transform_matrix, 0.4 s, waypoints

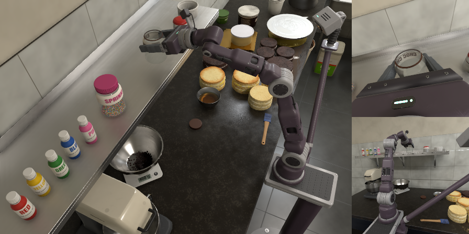R 695 -7 1461, 95 -3 -32, -3 -100 0, 79. Camera 174 739 2071, 34 -57 -75, -89 -45 -6
matrix: 0.324 -0.028 0.945 0.695 -0.010 -1.000 -0.027 -0.007 0.946 -0.001 -0.325 1.461; gripper: 0.079

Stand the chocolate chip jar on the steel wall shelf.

matrix: 0.325 -0.028 0.945 0.695 -0.010 -1.000 -0.026 -0.007 0.946 -0.001 -0.325 1.454; gripper: 0.073
